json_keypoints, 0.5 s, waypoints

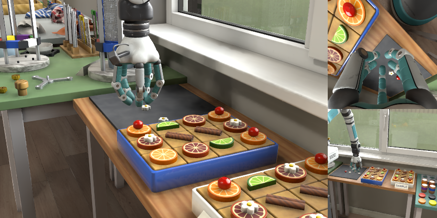R 533 -72 84, -1 0 -100, 24 97 0, 30, tips 0 -23 146, 22 -7 147, 13 19 146, -13 19 146, -22 -7 147. Base. Camera 212 -940 400, 38 85 -35, 91 -41 -1
{"arm": {"points": [533.6, -71.3, 203.8, 526.9, -95.9, 83.9, 539.0, -47.6, 83.7], "thumb": [0.0, -22.8, 146.4], "index": [21.7, -7.1, 146.6], "middle": [13.5, 18.7, 146.4], "ring": [-13.4, 18.6, 146.4], "little": [-22.2, -7.0, 146.7]}, "base": [0.0, 0.0, 0.000]}

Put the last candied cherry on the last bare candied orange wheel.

{"arm": {"points": [592.2, 81.3, 176.8, 581.3, 58.8, 56.8, 602.3, 104.1, 56.9], "thumb": [0.0, -22.9, 146.4], "index": [21.4, -6.9, 146.6], "middle": [13.2, 18.6, 146.4], "ring": [-13.6, 18.6, 146.4], "little": [-21.7, -7.3, 146.8]}, "base": [-0.1, 0.2, 0.000]}
